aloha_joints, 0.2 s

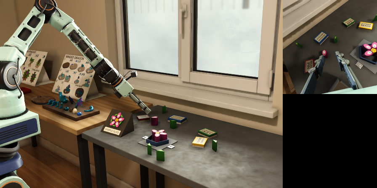R joints -25 46 -46 119 140 17 76, 589 -198 906, 55 -36 -76, -55 -83 -1, 42. Torso joints 366. Base. Camera -398 -1093 1343, 71 66 -27, 67 -74 -4
[-0.432, 0.800, -0.811, 2.083, 2.437, 0.293, 1.322, 0.31, 0.366, 0.000, 0.000, 0.000]

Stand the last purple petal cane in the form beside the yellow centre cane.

[-0.433, 0.814, -0.747, 2.025, 2.446, 0.192, 1.376, 0.31, 0.366, 0.000, 0.000, 0.000]
